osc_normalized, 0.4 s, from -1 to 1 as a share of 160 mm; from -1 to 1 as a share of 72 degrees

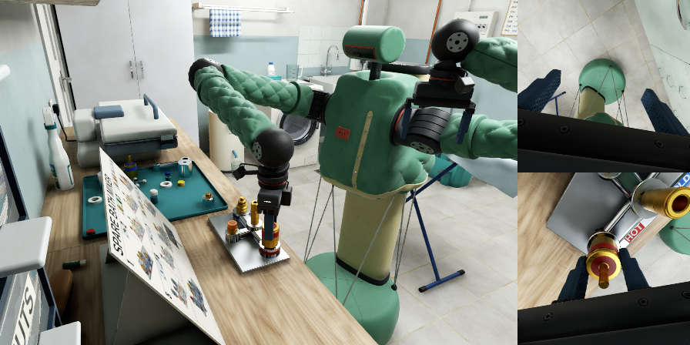R 747 163 939, 0 0 -100, -81 -58 0, 41. L 416 362 1157, -1 0 -100, 50 -86 0, 110. Base. Camera 1226 622 1384, -63 -66 -41, -73 68 2

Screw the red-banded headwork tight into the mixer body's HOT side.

[0.000, 0.000, 0.000, 0.001, -0.001, -0.639, 0.43, 0.000, 0.000, 0.000, 0.000, 0.000, 0.000, -1.00, 0.000, 0.000, 0.000]
